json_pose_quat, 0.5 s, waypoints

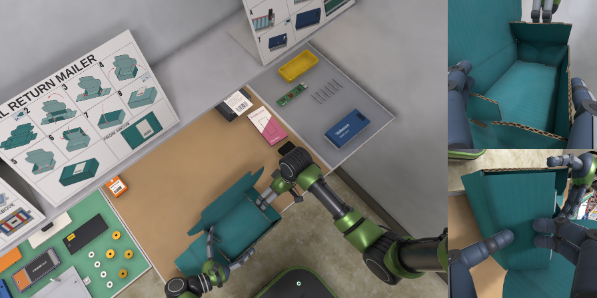R 448 -114 899, -3 71 -70, -3 70 71, 23, tips 0 -19 128, 12 21 130, -12 22 130. L 427 44 874, 41 -90 -14, -91 -39 -11, 126, tips 0 75 145, 12 -74 146, -12 -74 146. Base. Camera 267 145 2052, 34 -23 -91, -62 -78 -4
{"right": {"position": [0.448, -0.114, 0.899], "rotation": [0.006, 0.020, -0.922, -0.386], "gripper": 0.023, "thumb": [0.000, -0.019, 0.128], "index": [0.012, 0.021, 0.130], "middle": [-0.012, 0.022, 0.130]}, "left": {"position": [0.427, 0.044, 0.874], "rotation": [0.325, 0.611, -0.444, 0.570], "gripper": 0.126, "thumb": [0.000, 0.075, 0.145], "index": [0.012, -0.074, 0.146], "middle": [-0.012, -0.074, 0.146]}, "base": [0.000, 0.000, 0.000]}

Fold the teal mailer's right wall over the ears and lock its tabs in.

{"right": {"position": [0.449, -0.125, 0.859], "rotation": [0.004, 0.017, -0.981, -0.195], "gripper": 0.039, "thumb": [0.000, -0.028, 0.130], "index": [0.012, 0.029, 0.131], "middle": [-0.012, 0.028, 0.131]}, "left": {"position": [0.428, 0.044, 0.867], "rotation": [0.346, 0.613, -0.436, 0.561], "thumb": [0.000, 0.074, 0.146], "middle": [-0.012, -0.071, 0.148]}}
